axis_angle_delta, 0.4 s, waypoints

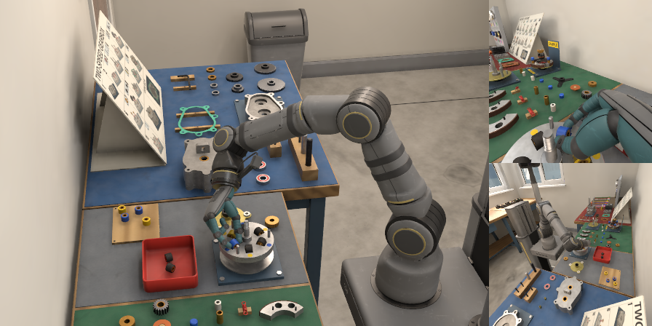R 426 -50 70, -35 61 -71, 87 49 0, 6, tips 13 27 104, 13 52 105, 5 38 53. Base. Camera 547 993 979, -12 -82 -56, -99 15 -1

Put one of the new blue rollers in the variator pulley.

position: 0.0 0.0 -0.1; gripper: 0.5; thumb: 0.0 -0.1 0.0; index: 0.0 0.1 0.1; middle: 0.0 0.0 0.0
base: 0.0 0.0 0.0
